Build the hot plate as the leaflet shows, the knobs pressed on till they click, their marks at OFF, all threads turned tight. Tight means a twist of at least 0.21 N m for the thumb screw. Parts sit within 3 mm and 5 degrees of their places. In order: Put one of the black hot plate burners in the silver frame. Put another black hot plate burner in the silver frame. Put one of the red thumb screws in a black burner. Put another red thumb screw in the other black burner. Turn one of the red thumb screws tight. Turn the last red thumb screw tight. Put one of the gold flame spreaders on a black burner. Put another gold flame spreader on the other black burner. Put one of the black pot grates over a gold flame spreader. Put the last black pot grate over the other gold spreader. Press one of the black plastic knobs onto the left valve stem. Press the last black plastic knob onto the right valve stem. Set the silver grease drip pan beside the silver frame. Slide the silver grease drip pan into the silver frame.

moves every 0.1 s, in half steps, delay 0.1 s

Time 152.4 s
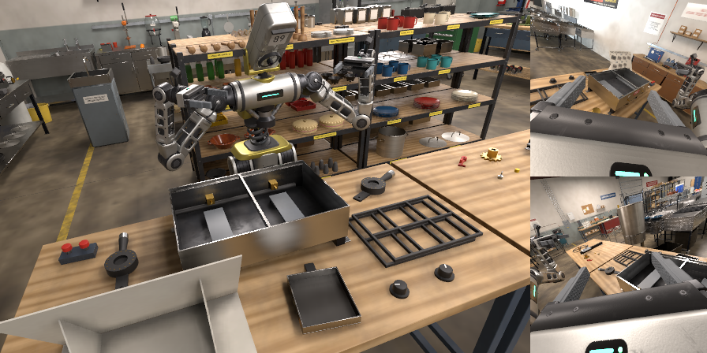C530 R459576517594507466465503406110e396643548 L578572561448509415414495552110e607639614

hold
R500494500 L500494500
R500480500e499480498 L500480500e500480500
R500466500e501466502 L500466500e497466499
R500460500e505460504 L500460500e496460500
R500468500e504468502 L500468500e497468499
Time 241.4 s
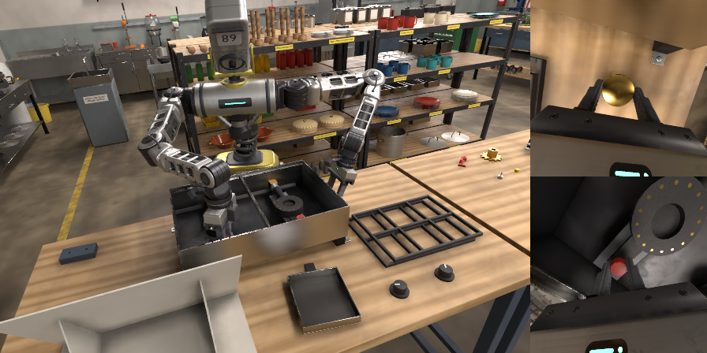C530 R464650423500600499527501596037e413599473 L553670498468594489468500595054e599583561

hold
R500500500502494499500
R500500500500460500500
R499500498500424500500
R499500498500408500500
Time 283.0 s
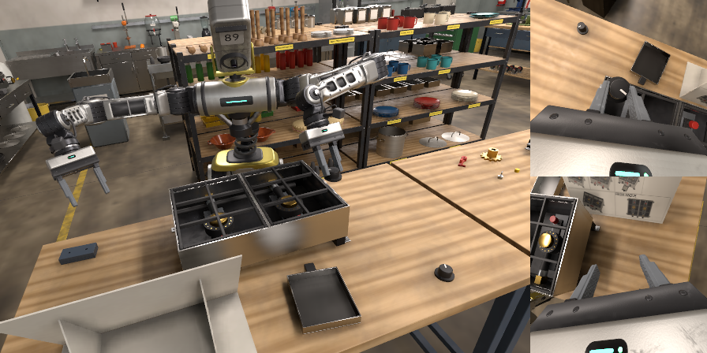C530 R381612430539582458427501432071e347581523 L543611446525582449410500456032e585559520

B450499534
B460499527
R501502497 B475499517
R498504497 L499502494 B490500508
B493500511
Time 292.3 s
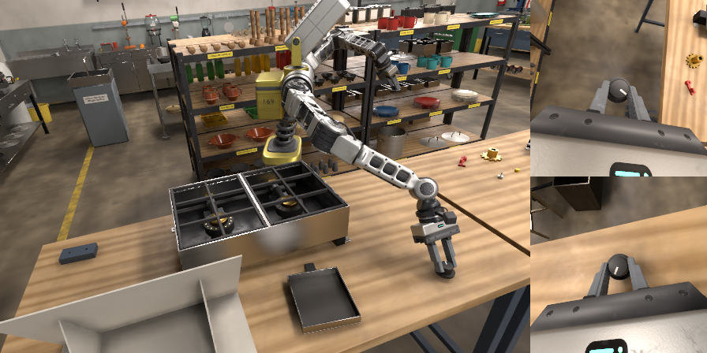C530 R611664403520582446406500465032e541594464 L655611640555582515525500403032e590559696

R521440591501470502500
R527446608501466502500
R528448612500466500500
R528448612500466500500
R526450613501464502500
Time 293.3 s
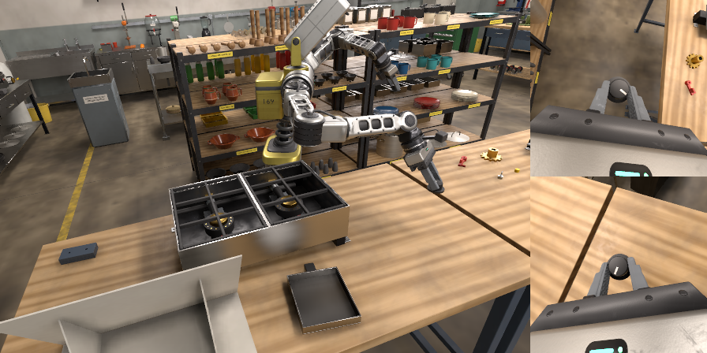C530 R624634459547582467443500418032e527586462 L654611640555582515525500403032e590559696

R527450615502464499500e533488503
R524450614500466500500e538490504
R524448614500466500500e546488506
R524448614500464500500e554484511
R525450612501466502500e558478513
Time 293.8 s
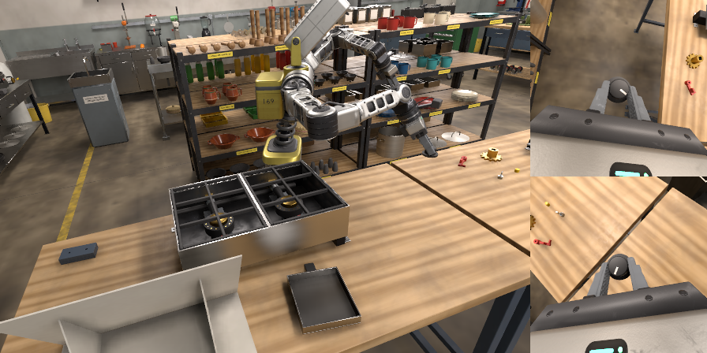C530 R631620490555582484472500404032e536583463 L654611640555582515525500403032e590559696

R522456599501470502500
R516464582500474500500
R508478547502484499500
R502492515
hold
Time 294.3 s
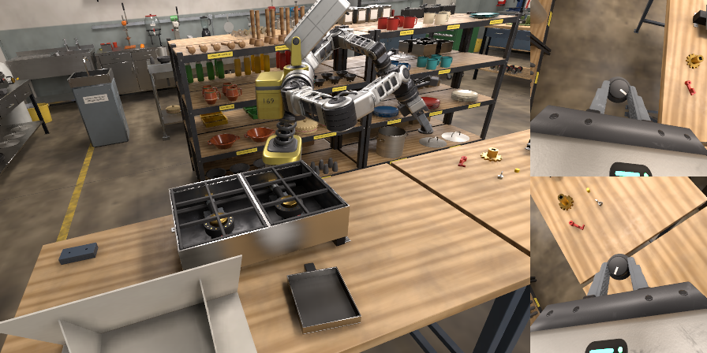C530 R635611510557582497494500400032e549578466 L655611640555582515525500403032e590558696

hold
hold
R500500500
B496500501
B486500505
B472500511
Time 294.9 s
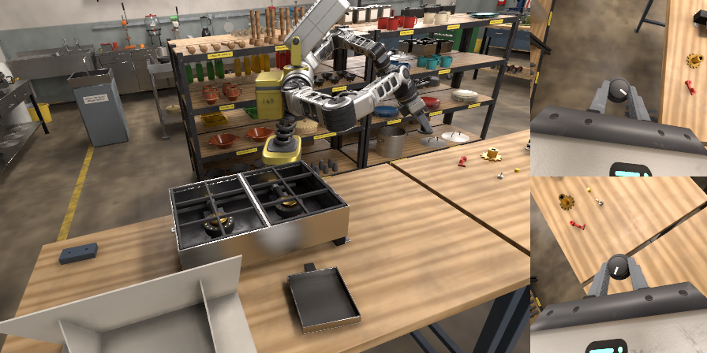C530 R634611511557582497494500400032e548578467 L654611641555582515526500403032e590558696

B458499516
B448499520
B442499523
R501500502 B440499524
R501500502 B441499523
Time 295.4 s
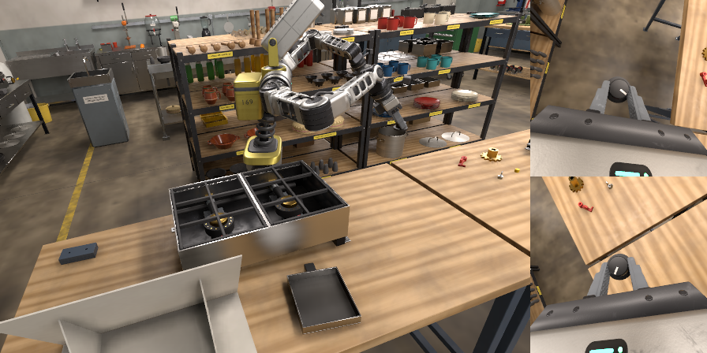C530 R614611522557582501501500400032e534578471 L625611653554582519532500405032e561559703

B447499520
L500500500 B458499517
B471499512
R503502498 B485500506
R503502498 B494500498
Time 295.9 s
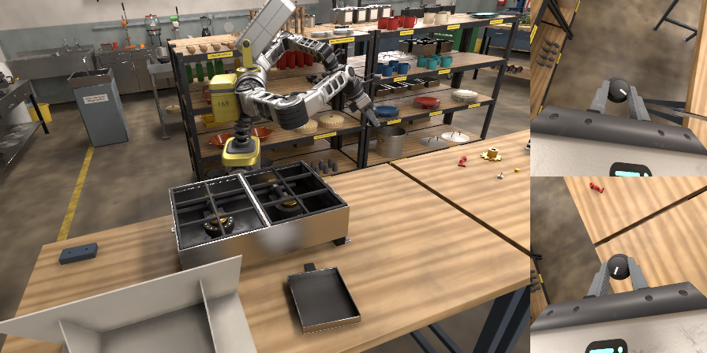C530 R595611531557582504507500400032e517578476 L597611662553582522538500408032e527559708

L504502500 B495500489
B488500479
L498498497 B479501468
R494498499 B472501458
B466501449
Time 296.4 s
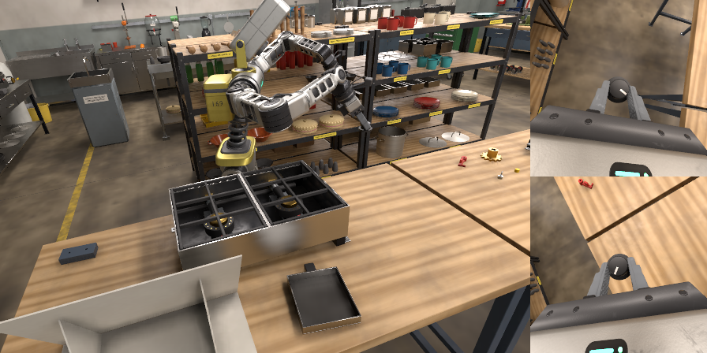C530 R584611522557582500500500400032e504578473 L595611653554582518531500405032e528559705

R499500498 L501500497 B461502442
B457503435
R496498500 B454503429
B451503424
B449504421
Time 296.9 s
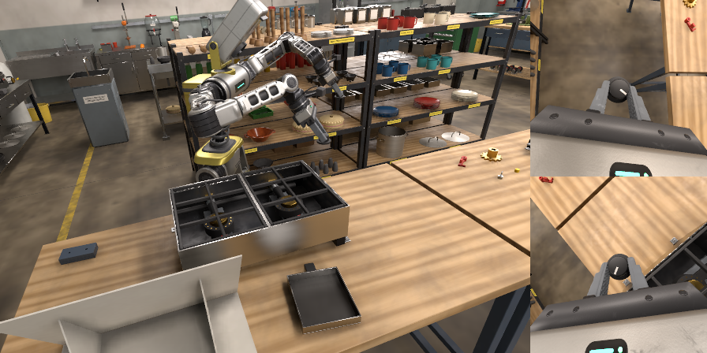C530 R540611500556582487476500403032e454578472 L583611624557582505508500400032e530558692

B448504420
B449504420
R500500500498502501500 L500500500 B450504422
B451503424
B454503428
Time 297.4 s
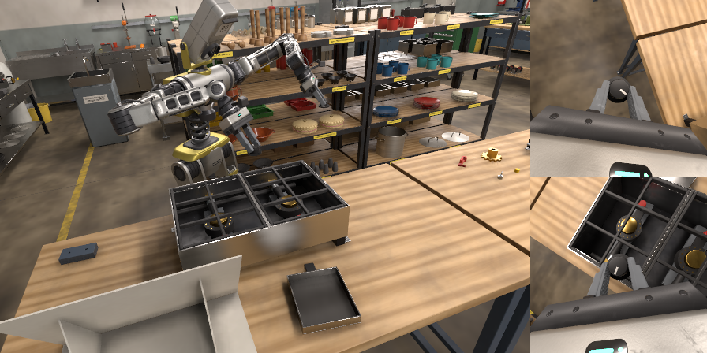C530 R481611488549582470448500414032e390578487 L558611595556582488478500402032e528558675

B458503434
R503500501 B462502442
L504502502 B467501450
R503500501 L501500502 B473501458
B480501467
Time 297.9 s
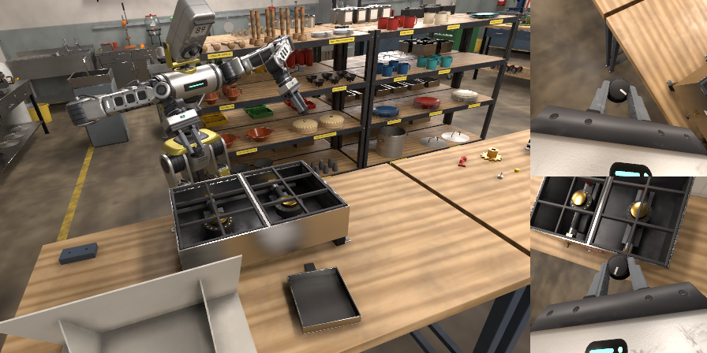C530 R436611492541582460430500428032e345578512 L535611578552582476457500410032e522558662

R504500500 L503502501 B486500478
R503500498500498500500 L503502501 B493500489
R503500498
L503500501
hold
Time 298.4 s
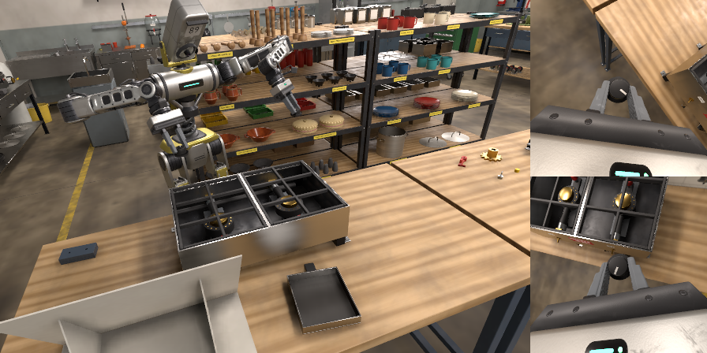C530 R425611494539582458427500431032e333578521 L529611575550582473452500412032e520559659

hold
L496502498498498501500
L487514487493490511500
L476526473487478520500
L467536459478470528500
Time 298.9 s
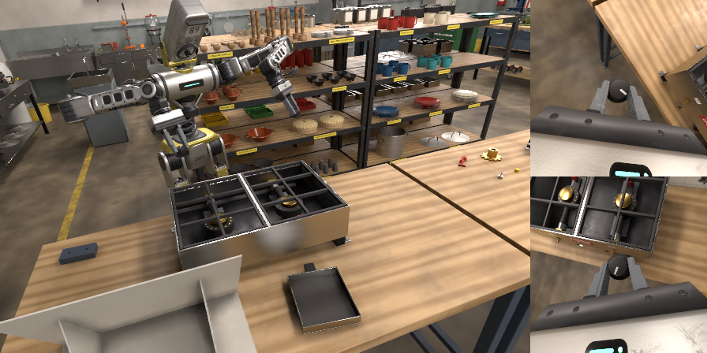C530 R426611494539582458427500432032e333578521 L527613573547584473457495410032e521559658

L459542450472466531500
L458544448468462532500
L458542448467462530500
L460542447463462528500e503522470
L460542447461462524500
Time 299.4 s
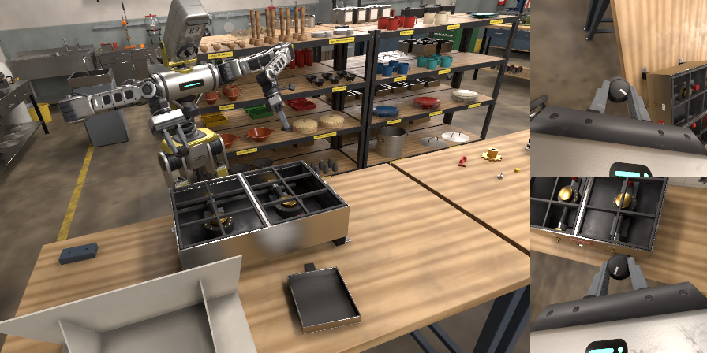C530 R426611494539582458427500432032e333578521 L517624560534586462494462408032e522564649

L460542447460462523500
L462540446460462518500
L464538447457462515500
L464538447456462513500
L467538447455462511500
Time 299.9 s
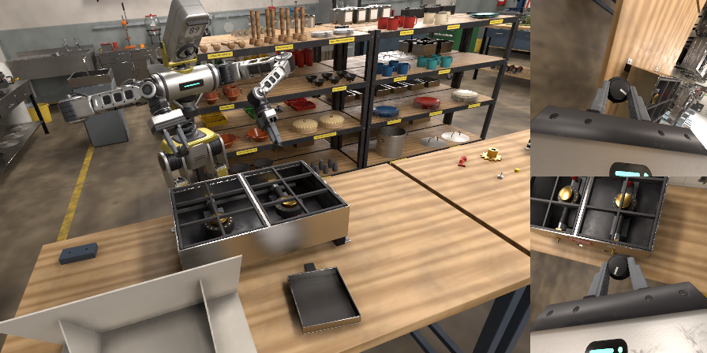C530 R425611494539582458427500432032e333578521 L506635546536574444533433433032e522574638

L468536449455462507500
L468536449454462503500
L468536449455462500500
L469534451453462496500
L471532454454462494500e432574425
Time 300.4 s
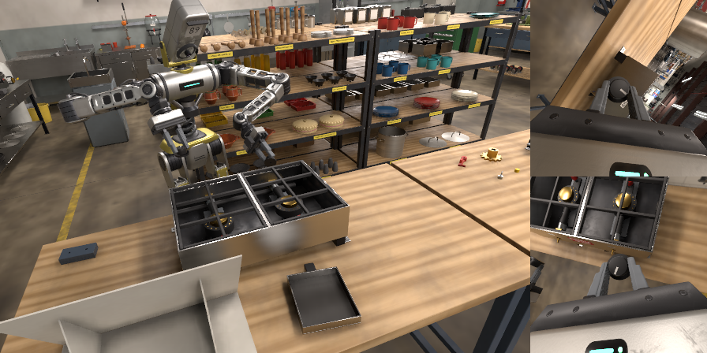C530 R426611494539582458427500432032e333578521 L498646532556550434551417480032e515593621

L473530460460466492500
L478524469470472493500
L488514484483484496500
hold
hold
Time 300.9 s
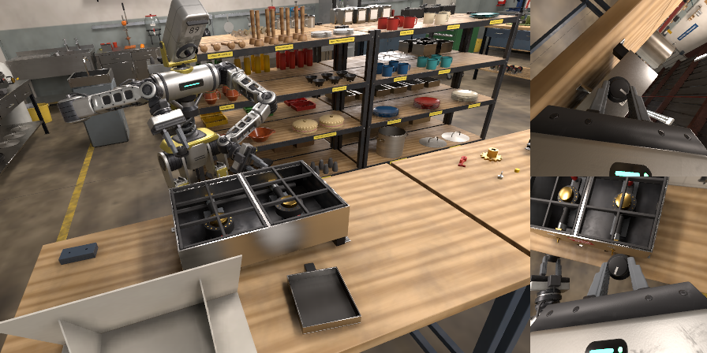C530 R425611494539582458427500432032e333578521 L492651524573529438548413516032e499609606

hold
hold
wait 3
L507500474501500497500
L513500449500500496500
L514500444501500497500
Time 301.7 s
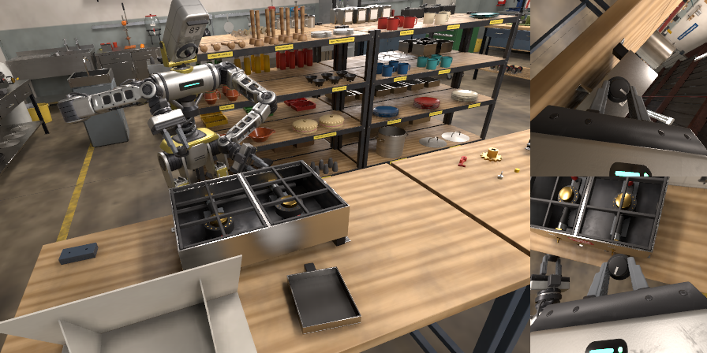C530 R426611494539582458427500432032e333578521 L493651522573528438547413515032e498609605

L511500453
L509500466
L506500475
L506500482
L504500483
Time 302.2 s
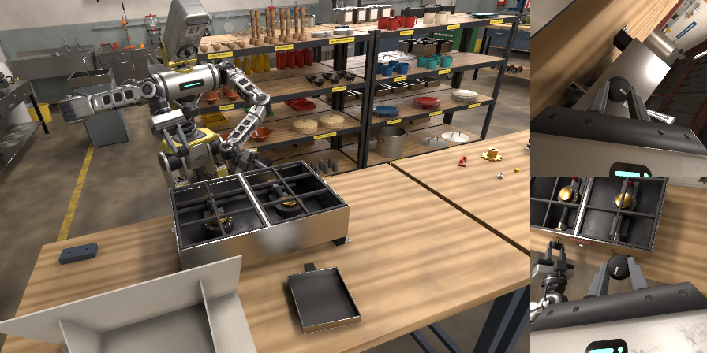C530 R425611494539582458427500432032e333578521 L496652511574528438546412515032e492609601

Le493494493
hold
L500498500
L500500500
hold
hold
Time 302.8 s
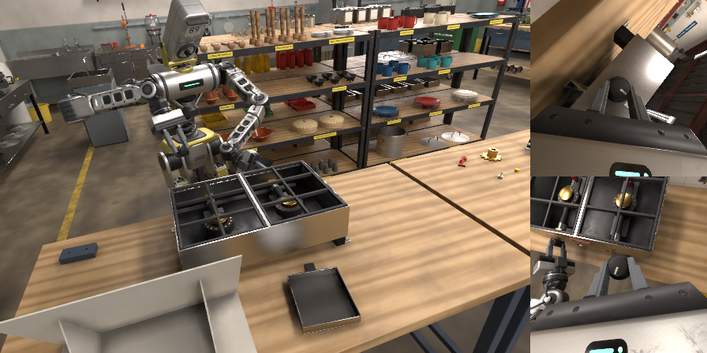C530 R426611494539582458427500432032e333578521 L497652508574528438546412515032e491608599

L503500493
L504500488
L505500485
L507500484
L508500479
L509500473499502498500
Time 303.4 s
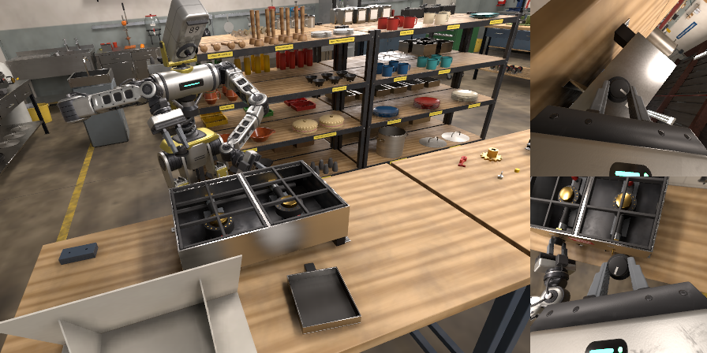C530 R425611494539582458427500432032e333578521 L497652507574528439546412515032e489609598

L510500475
L510500478
L507500484
L505500492
L502500499
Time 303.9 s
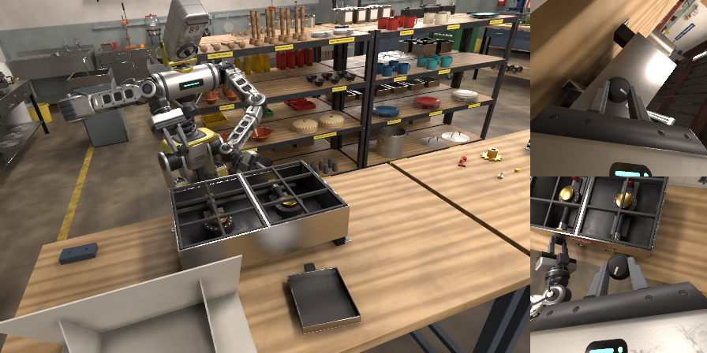C530 R425611495539582458427500432032e333578521 L497652506575528440545412515032e488609598

L499500506
L497500507
hold
R501498502 L500500507
hold
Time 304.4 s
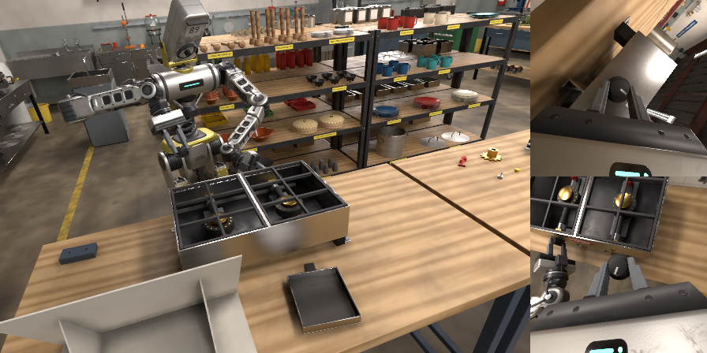C530 R426611494539582458427500432032e333578521 L497652506573527438545412515032e490609599

hold
L497500507
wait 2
L499500506
L501500502
hold
R498500501 L501500502500500500518
hold
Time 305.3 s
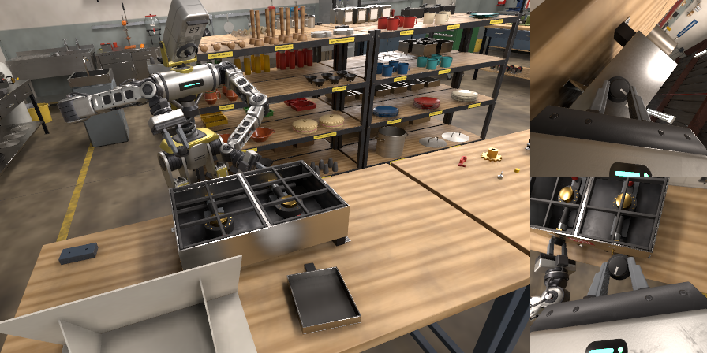C530 R426611494539582458427500432032e333578521 L497652506573527438545412515033e489609599

hold
hold
L498500504
L488496533503500501500
L482492566506502501500e546486528
L496484576519514504500e572462544
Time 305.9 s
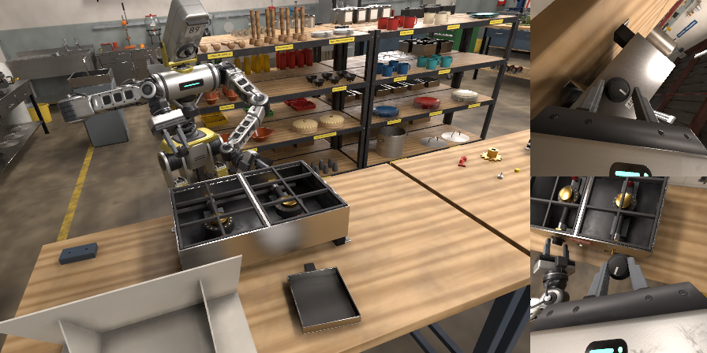C530 R425611494539582458427500432032e333578521 L496651509573528438546412514050e492609600

L512476573537526510500
L525466567546532509500
L530462564549534507500
L534460561550534504500
Re500498500 L534458561550534501500e546416573
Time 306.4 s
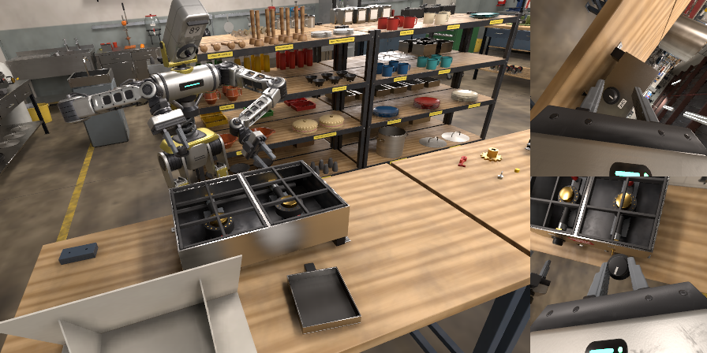C530 R426611494539582458427500431032e333578521 L499644528557552436550417476050e512594616

L535458563548534498500e532418567
L538458564549536495500
L538456564550536493500
L539454566547534489500
L540456567547534485500
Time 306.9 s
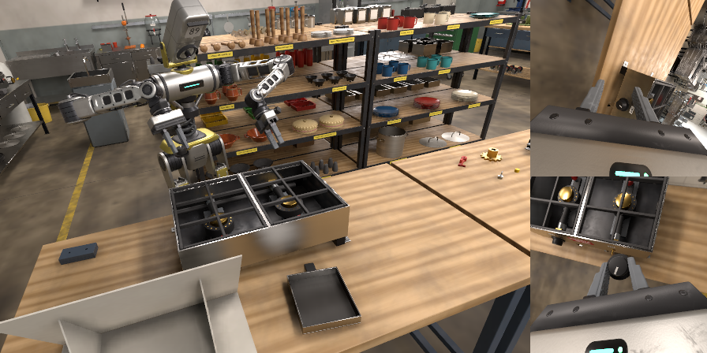C530 R425611494539582458427500432032e333579521 L509633545540577450532437429050e520574634

L541454566546534483500
L542452563544534480500
L545452564545534477500
L545452564542532474500
L544452562540532473500e495466534
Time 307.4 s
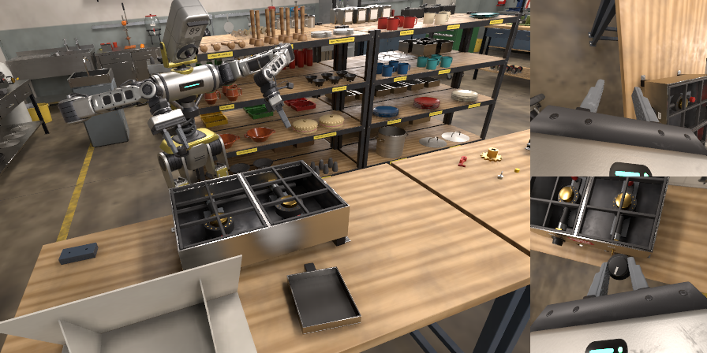C530 R426611494539582458427500432032e333579521 L520621563542586472496470405050e521564646

L539456556534530474500
L533464545526524477500
L520480525515512486500
L507494507506504494500
hold
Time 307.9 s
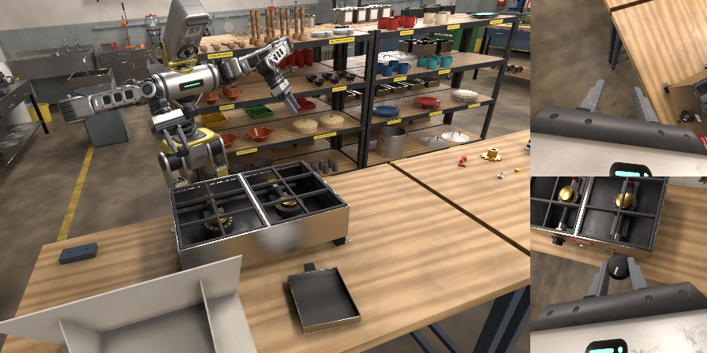C530 R426611494539582458427500432032e333578521 L529611576555582483471500404050e520559654

hold
B501500500
B506500495
B514500486
B525500475
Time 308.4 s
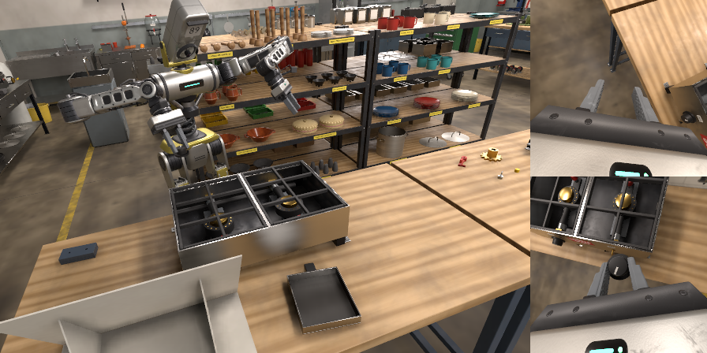C530 R425611493539582458427500432032e333578521 L529610575555582483470500405050e521558652

R500502496 L501502494 B535499465
B545498456
B552497448
B558497441
R499502498 L499500498 B563496436
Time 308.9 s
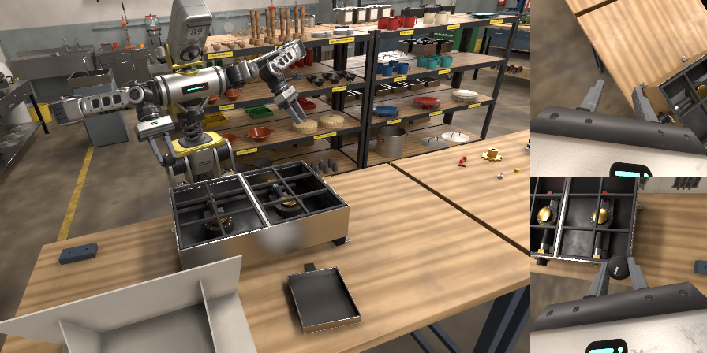C530 R417611474533582453418500443032e329578515 L531611540552582475457500410050e533558618

L499500498 B567496433
B568496432
L499500498 B568496432
B566496433
B563496436
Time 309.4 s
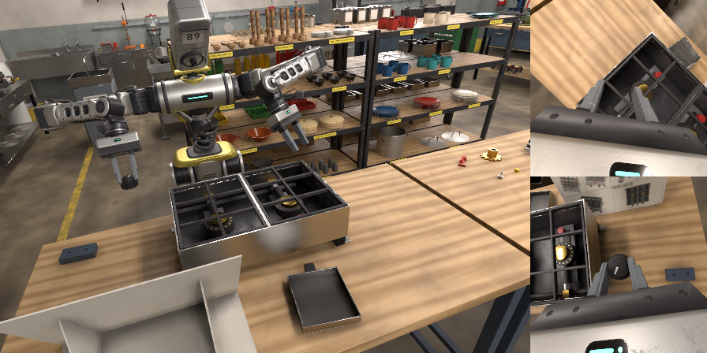C530 R395611444520582446406500465032e320578505 L522611479544582464436500423050e544558555

B559496441
B552497448
B544498455
B536499464
B526500473
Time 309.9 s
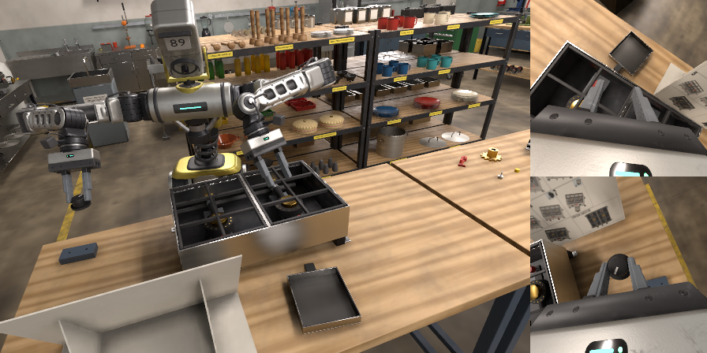C530 R371611423508582443401500485032e311578499 L503611431536582455421500438050e540558500

R503498501 L502498503 B516500484
L503498505
hold
hold
hold
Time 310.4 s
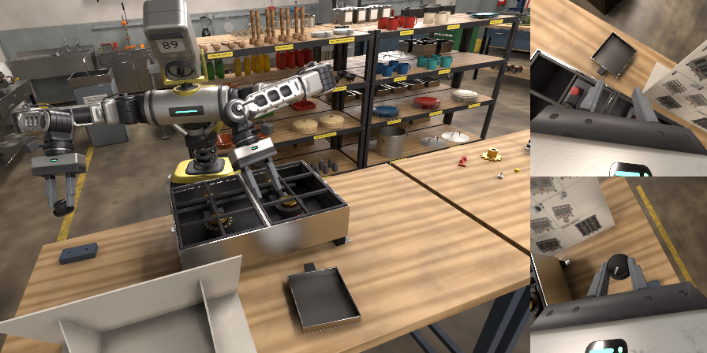C530 R365611419505582443400500491032e309578497 L497611420533582453418500442050e537558487

hold
L514524492509508506504
L530550484519516512500
L546574479526522515500
L551584475529526517500
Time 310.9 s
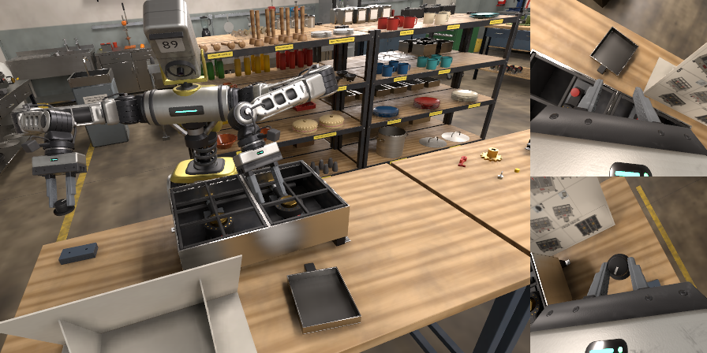C530 R365611419505582443400500491032e309578497 L500616418527586457415501447054e540562488

L552586474534526517500
L554584473536526515500
L555584475535528514500
L553584476533528512500e473534460
L548572479531524509500
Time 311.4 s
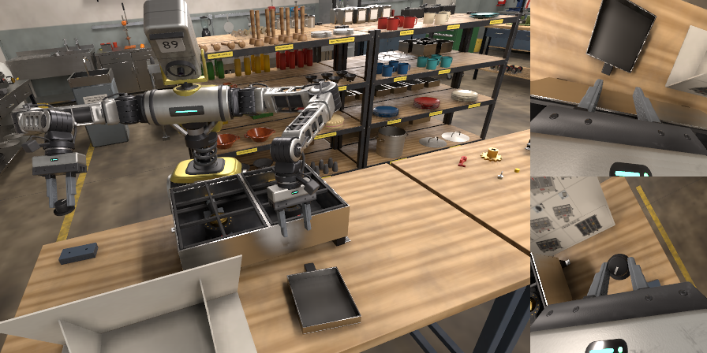C530 R365611419505582443400500491032e309578497 L514639412506598482405500469054e541573486

L539556483524520504500
L522532491513512501500
hold
hold
hold
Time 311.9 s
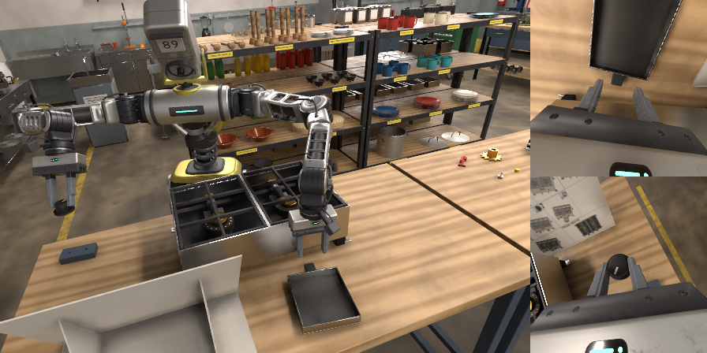C530 R365611419505582443400500491032e309578497 L522651408500600500401500483054e534580477

hold
hold
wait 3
L501500502
hold
hold
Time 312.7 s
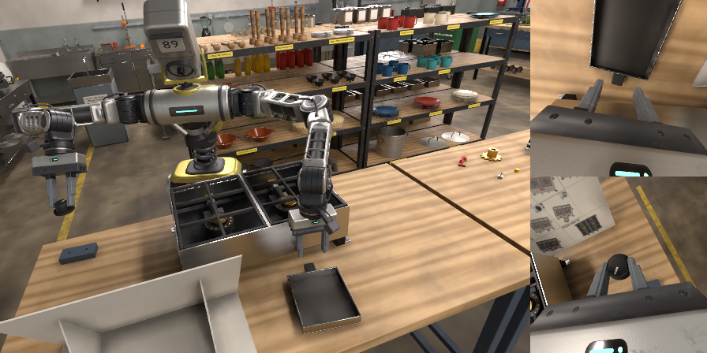C530 R365611419505582443400500491032e309578497 L523651408500600500401500483054e535580478

hold
L498534508
L495570515
L497584514501498502500
L498574508
L499558506e492520495
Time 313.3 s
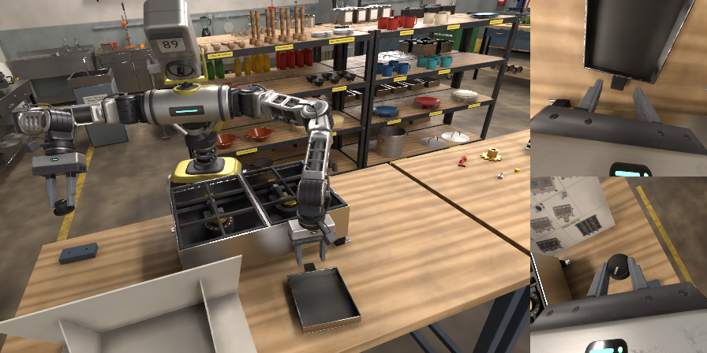C530 R365611419505582443400500491032e309578497 L522662411500600500402500483054e535585478

L499542503
L500522500
hold
hold
L500498500500500500460
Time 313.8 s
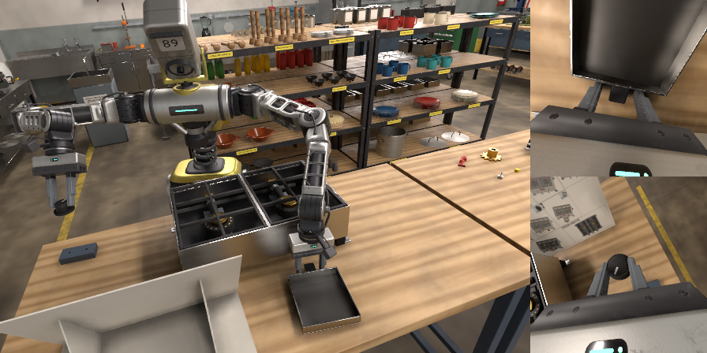C530 R365611419505582443400500491032e309578497 L522672411500600500402500482054e533589477

L500500500500500500460
L500500500500500500460
L500500500500500500472
hold
hold
L501464494
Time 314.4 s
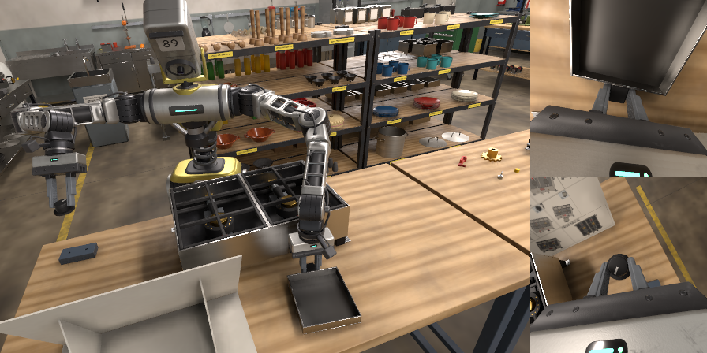C530 R365611419505582443400500491032e309578497 L522672411500600500402500482028e533589477

L501426487
L498394485494500499500
L495380492492500498500e517442515
L486374504490500499500e524436530
L477378519489500497500e529444539
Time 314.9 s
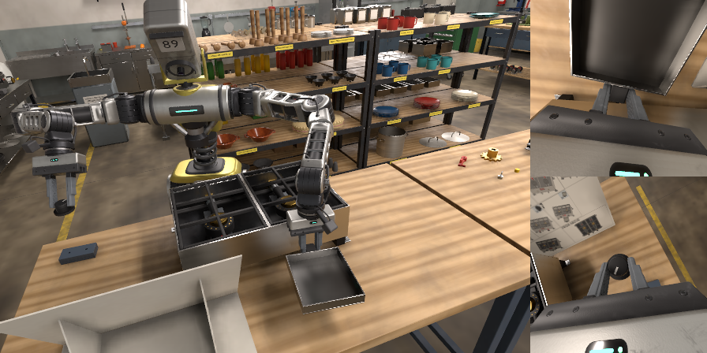C530 R365611419505582443400500491032e309578497 L521649409500600497402500482028e536580479

L469384529486500497500e529450543
L465388534486500497500e525458541
L457394544487500499500e523460545
L447404552487500499500
L435432566487500499500
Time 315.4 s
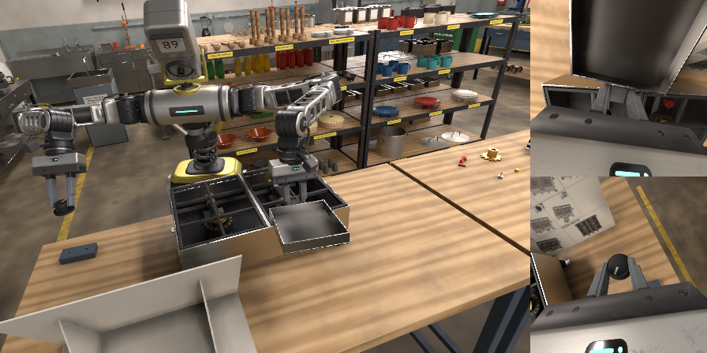C530 R365611419505582443400500491032e309578497 L512619418503599485402500482028e543567490

L426460577487500499500
L429482575487502499500
L439494561490502499500
L463498535
L487500513
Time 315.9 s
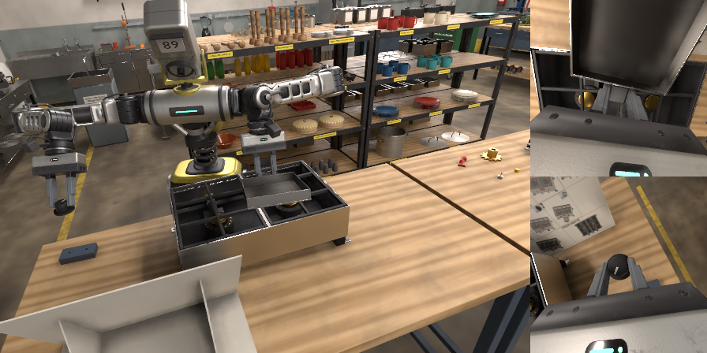C530 R365611419505582443400500491032e309578497 L495611436504597475402500483028e547563497

hold
hold
L499500498497500499500 B499500501
B493500509
L498498501 B483500522
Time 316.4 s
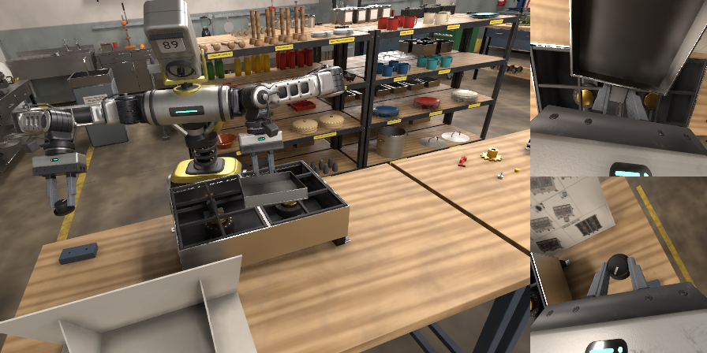C530 R365611419505582443400500490032e309578497 L494611437504597475402500482028e547563497

R502498503 L501496506 B471499538
R503496505 B460498552
L502496503497498499500 B452497562
R501498502 L501498502 B448497568
B447497571
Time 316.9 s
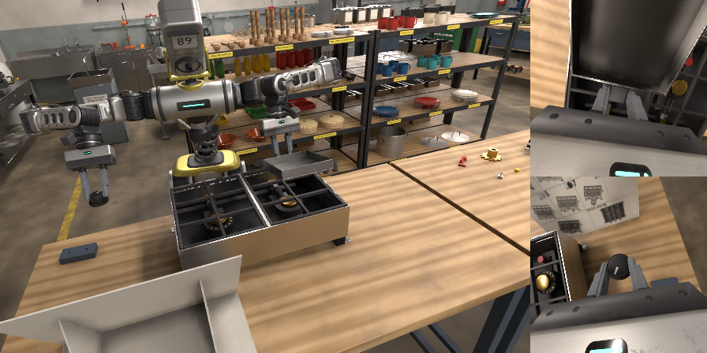C530 R387611429515582445404500473032e316578496 L511611470509597476406500465028e551563532

B449497569
B453497563
B460497553
B470498540
B481499525
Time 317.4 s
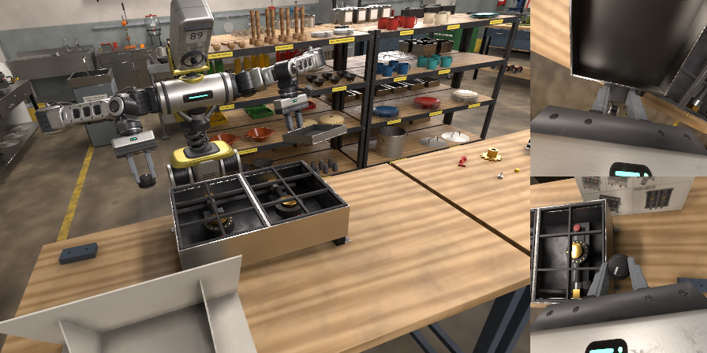C530 R412611448528582450412500452032e328578496 L523611516514597478417500444028e548563588

R498502497 L500500496 B492500510
L499500494500502500500 B491500498
B479501491
B463501487
B451501483
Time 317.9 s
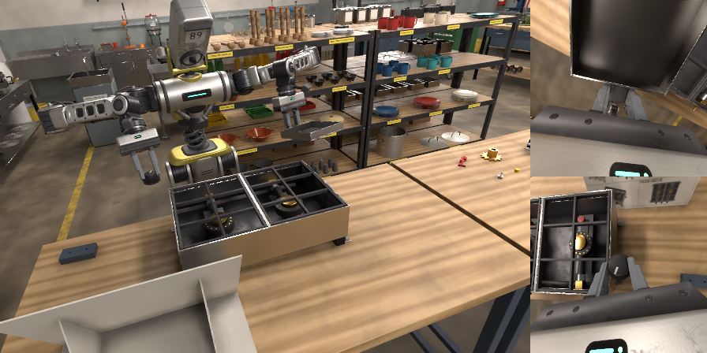C530 R410612455528582451413500450032e328578501 L520612524514597480417500444028e544563600

B443501480
B440501479
R498500501 B441501480
B446501482
B456501485
